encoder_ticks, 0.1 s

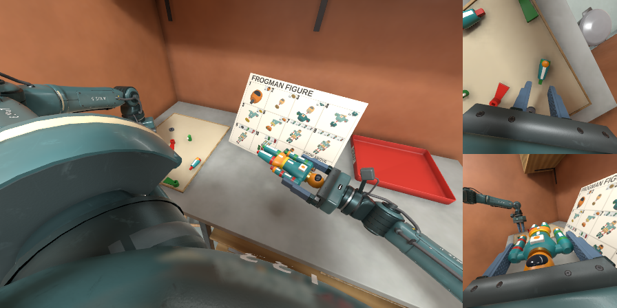R joints 62 14 -91 75 2 36 -120, 437 174 156, -11 99 6, 99 11 1, 102. L joints 80 108 -104 81 -78 74 -143, 195 656 59, -6 -13 -99, -93 38 0, 33. Torso joints 396. Base. Head 47 44. Camera 86 60 528, 49 53 -69, 73 -68 0
2752,2209,1009,2905,2070,2457,677,102,2960,3276,861,2966,1165,2886,420,33,396,0,0,2048,2582,2548

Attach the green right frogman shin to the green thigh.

2751,2209,1010,2905,2071,2457,676,92,2957,3268,843,2957,1173,2866,413,27,396,0,0,2048,2582,2548
